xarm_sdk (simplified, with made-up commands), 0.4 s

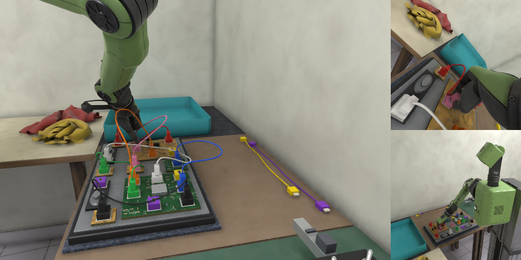R 317 -357 72, 11 -21 -97, 94 33 4, 4, tips 7 33 123, 16 60 125, 6 45 63, -10 44 55. Base. Camera -404 -667 359, 94 15 -32, 15 -99 -1
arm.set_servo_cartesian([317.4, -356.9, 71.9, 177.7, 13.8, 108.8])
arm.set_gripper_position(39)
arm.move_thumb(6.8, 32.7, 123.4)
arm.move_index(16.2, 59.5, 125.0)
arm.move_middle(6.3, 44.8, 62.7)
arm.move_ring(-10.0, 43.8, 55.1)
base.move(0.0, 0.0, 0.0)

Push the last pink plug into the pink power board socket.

arm.set_servo_cartesian([318.1, -355.8, 73.4, 177.7, 13.8, 108.5])
arm.set_gripper_position(0)
arm.move_thumb(16.9, 57.1, 115.4)
arm.move_index(20.1, 37.1, 116.0)
arm.move_middle(6.3, 44.7, 62.8)
base.move(-0.1, 0.0, 0.0)
